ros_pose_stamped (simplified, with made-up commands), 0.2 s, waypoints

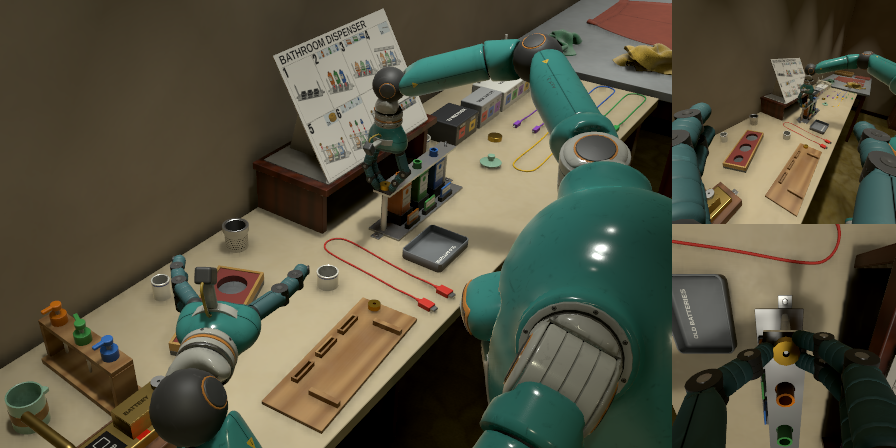R 481 -504 130, 0 -1 -100, 98 -21 0, 16, tips 0 -17 146, 12 15 147, -12 17 147. L 427 259 422, 28 -96 -7, -96 -29 5, 126, tips 0 75 145, 12 -74 147, -12 -74 147. Base. Camera 50 902 969, 31 -78 -54, -93 -37 0
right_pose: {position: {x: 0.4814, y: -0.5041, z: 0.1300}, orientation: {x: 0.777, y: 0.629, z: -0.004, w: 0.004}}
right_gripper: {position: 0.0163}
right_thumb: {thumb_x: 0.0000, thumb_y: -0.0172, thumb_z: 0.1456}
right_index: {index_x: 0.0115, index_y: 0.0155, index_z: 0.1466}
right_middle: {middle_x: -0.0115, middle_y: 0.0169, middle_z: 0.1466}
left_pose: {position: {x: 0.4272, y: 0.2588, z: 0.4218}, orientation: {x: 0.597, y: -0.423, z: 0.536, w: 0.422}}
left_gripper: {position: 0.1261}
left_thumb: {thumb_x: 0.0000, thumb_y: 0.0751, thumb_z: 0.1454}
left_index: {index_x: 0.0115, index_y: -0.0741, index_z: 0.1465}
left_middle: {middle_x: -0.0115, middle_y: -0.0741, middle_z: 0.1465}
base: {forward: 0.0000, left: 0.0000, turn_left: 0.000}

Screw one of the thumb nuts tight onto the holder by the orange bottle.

right_pose: {position: {x: 0.4814, y: -0.5041, z: 0.1300}, orientation: {x: 0.788, y: 0.615, z: -0.004, w: 0.004}}
right_gripper: {position: 0.0006}
right_thumb: {thumb_x: 0.0000, thumb_y: 0.0015, thumb_z: 0.1371}
right_index: {index_x: 0.0115, index_y: 0.0020, index_z: 0.1412}
right_middle: {middle_x: -0.0115, middle_y: 0.0029, middle_z: 0.1406}
left_pose: {position: {x: 0.4272, y: 0.2587, z: 0.4220}, orientation: {x: 0.597, y: -0.423, z: 0.536, w: 0.422}}
base: {forward: -0.0002, left: 0.0000, turn_left: 0.000}
